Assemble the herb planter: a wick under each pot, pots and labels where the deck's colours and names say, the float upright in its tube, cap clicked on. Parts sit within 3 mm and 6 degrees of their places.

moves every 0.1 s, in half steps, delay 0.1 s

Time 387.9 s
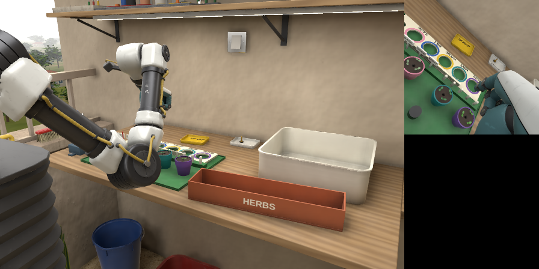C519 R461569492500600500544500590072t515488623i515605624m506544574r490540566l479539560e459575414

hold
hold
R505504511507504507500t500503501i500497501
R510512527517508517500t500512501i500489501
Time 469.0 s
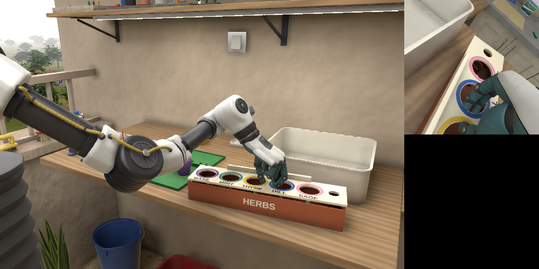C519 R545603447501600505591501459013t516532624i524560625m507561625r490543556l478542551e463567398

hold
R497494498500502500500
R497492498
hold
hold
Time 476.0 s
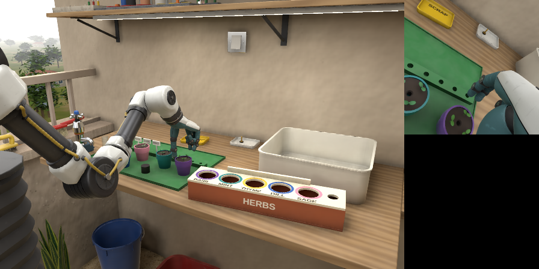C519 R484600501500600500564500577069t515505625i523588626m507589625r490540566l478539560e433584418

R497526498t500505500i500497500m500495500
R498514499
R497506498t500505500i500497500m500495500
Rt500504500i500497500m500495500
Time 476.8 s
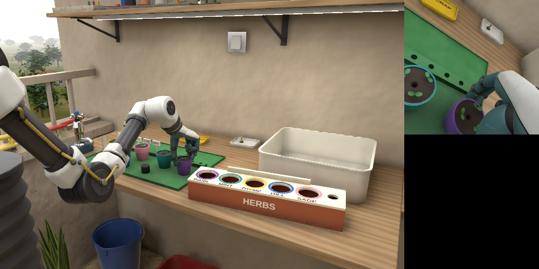C519 R483607500500600500564500577055t515512625i523583626m507581625r490540566l478539560e431586416

Rt500499500i500496500
Ri500495500
Ri500499500
R498496499t500506500i500498500m500497500r500500499l501500499
Rt501511499i500497499m500495499r500500497l501500497
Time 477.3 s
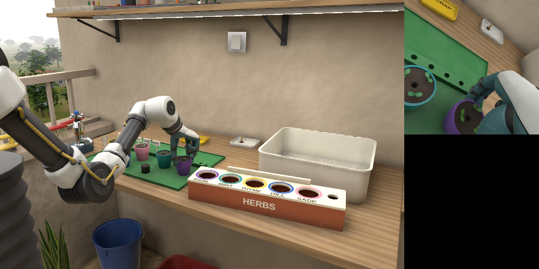C519 R483607500500600500564500577054t515510625i524579626m507580625r490540566l479539560e431586416

hold
Rt501510499i500495499m500495499r500500497l501500497
Ri499494499r500500497l501501497
hold
Rr500500497l500500498
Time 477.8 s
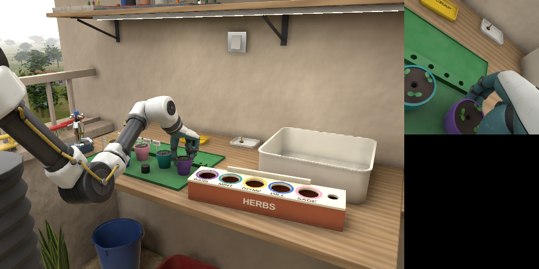C519 R484607500500600500564500577052t515512624i524579625m507580625r490540562l479539556e431586416

Rr500501497l500500498
R497494500
R498480499500502500500
R497462498500504500500t500509499i500495500r500501498l500501498
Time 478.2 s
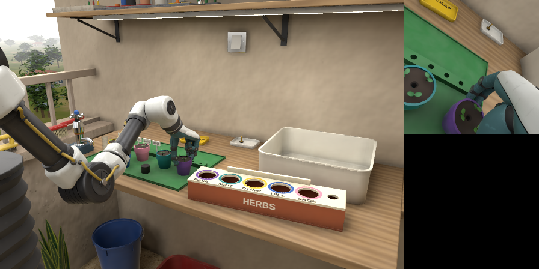C519 R484607500500600500564500577052t515512624i524578625m507579625r490540559l479540553e431586416

R501436491500512500500
R506418482500520500500
R517416466500526500500r500501499l500501499
R527430448500530500500
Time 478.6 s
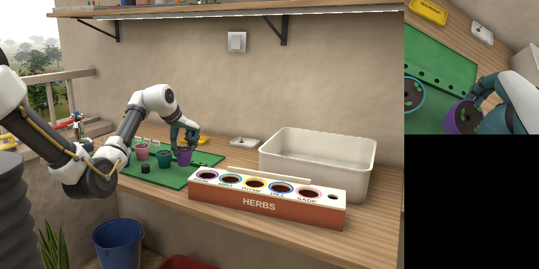C519 R484596499500600500570500571052t515512624i524578625m507579625r490541557l478541551e433584418

R537452431500534500500
R542474417500538500500r499501499
R548486409500540500500
R549492407498538499500
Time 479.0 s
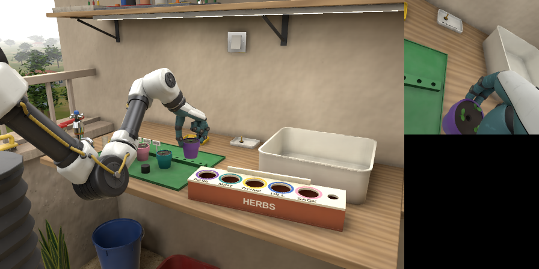C519 R492586486500600501585500553052t515512624i524578625m507579625r490542556l478541551e442582412

R544498414498532499500
R538506426500524500500
R524512449500516500500
R513516472500510500500
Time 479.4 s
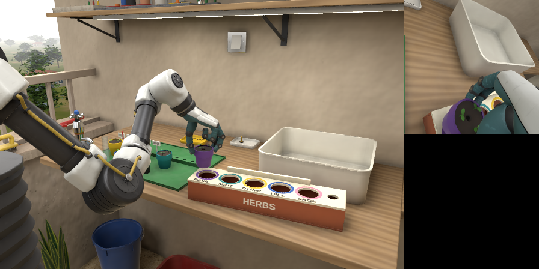C519 R501586469501600501595499532052t515512624i524578625m507579625r490543556l478541551e454577394

R503512490
hold
hold
hold
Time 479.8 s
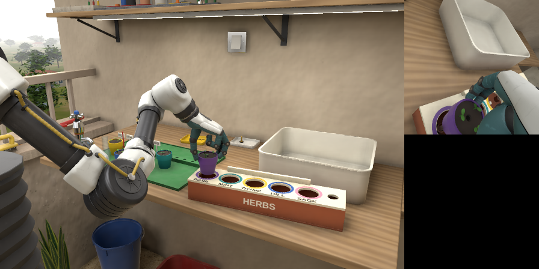C519 R503589465501600501596499528052t515512624i524578625m507579625r490543556l478541551e456575388

hold
hold
R496506502497500500500
R496516502
R496524502
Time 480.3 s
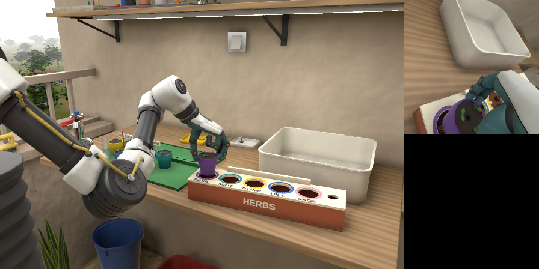C519 R503591465500600500596500528052t515512624i524578625m507579625r490543556l478541551e455576389

R497526500
R497528500
R498526499
R498524499
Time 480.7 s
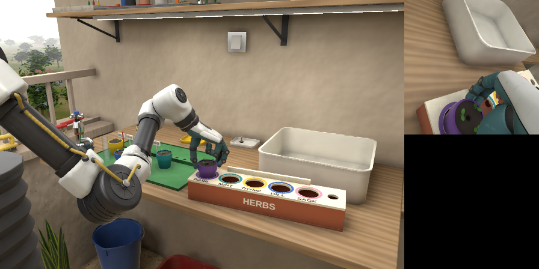C519 R503597465500600499596500528052t515512624i524578625m507579625r490543556l478541551e452578388

R497522500
R497512500
hold
hold
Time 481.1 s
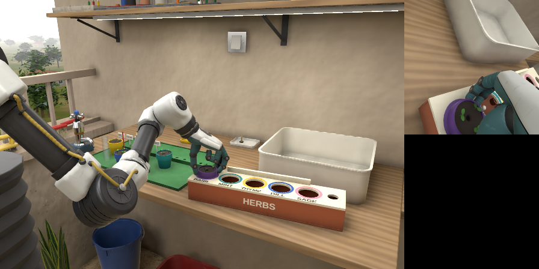C519 R503601465500600499596500528052t515512624i524578625m507579625r490543556l478541551e450580388

hold
Rt501505500i499497500m500498500
Rt500501500i500500501m500499500
Rt500498500i500502500m500502500
Rt500496500i500504500m500504500
Rt500494500i500508499m500507500r500499502l500499501
Rt500496500r501497503l501497503
Rt500499500r500498506l501498505
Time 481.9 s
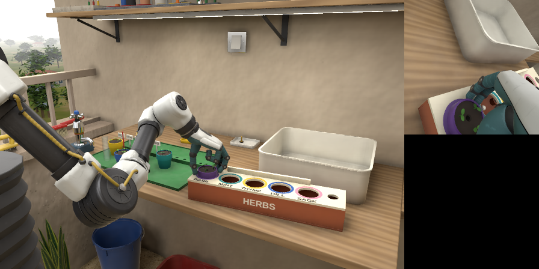C519 R503601465500600499596500528061t515508624i524583626m507583625r490542556l478541551e451580388

Ri500501500r500499504
Rr500500503
Rr500500502l500501503
Rr500500502
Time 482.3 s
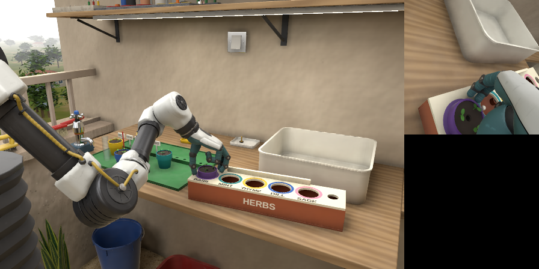C519 R503601465500600499596500528065t515506624i524587625m507587625r490540562l479539556e451580388

Rr500500502l500500503
Rr500500502
Rr500500502
Rr500500502
R499498502
hold
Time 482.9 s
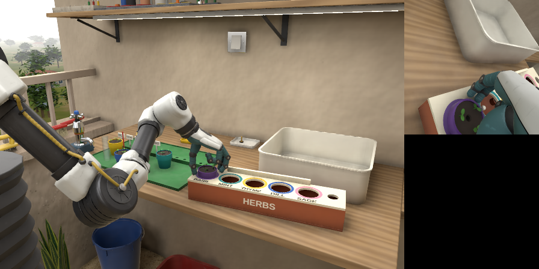C519 R503601465500600499596500528065t515506624i524587625m507587625r490540566l478539559e451580388

hold
hold
R497478500
R496458502
R487450515498496499500
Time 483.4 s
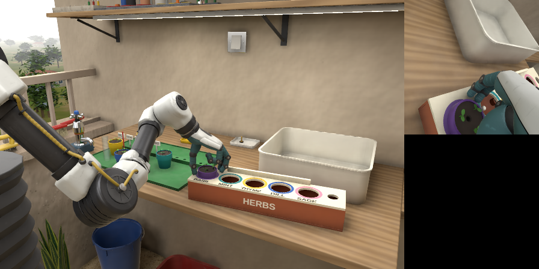C519 R503600465500600499596500528065t515506624i524587625m507587625r490540566l478539559e451580388

R471458533500490500500
R451472561500482500500
R437486581500476500500t500498500i500502500m500502500
R429498592500470500500
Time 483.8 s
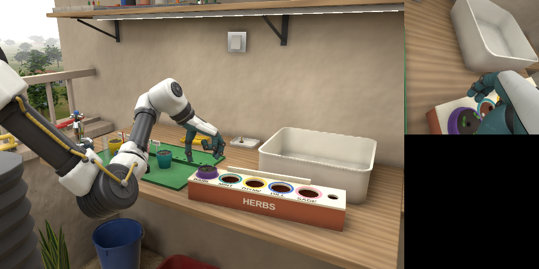C519 R499592472500600499594500534065t515506624i524587625m507587625r490540566l478539559e448581398

R428502594500466500500
R428506594500464500500
R428506591500464500500
R428508591503464500500
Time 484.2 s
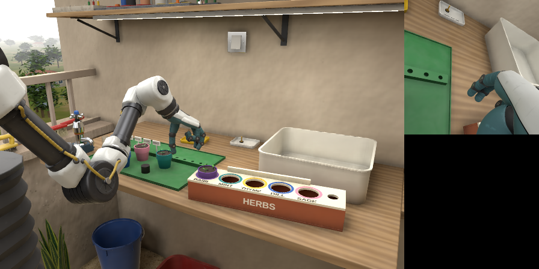C519 R484592491500600499584500554069t515505624i524589625m507589625r490540566l478539559e432585417

R429510589503466500500
R437514581502472501500
R447518568502480501500
R463520545500488500500
